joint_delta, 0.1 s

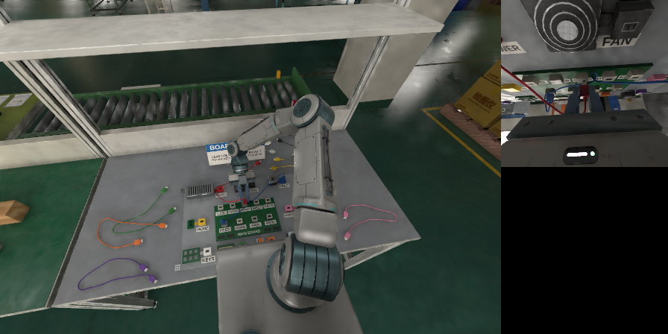R joints 21 69 45 102 -31 73 -141, 396 99 53, -70 -2 -72, 3 -100 -1, 16. Torso joints 598. Base. Camera -3 138 802, 60 -10 -79, -16 -99 0

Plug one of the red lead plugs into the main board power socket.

R496502501492501504499484 B500500500
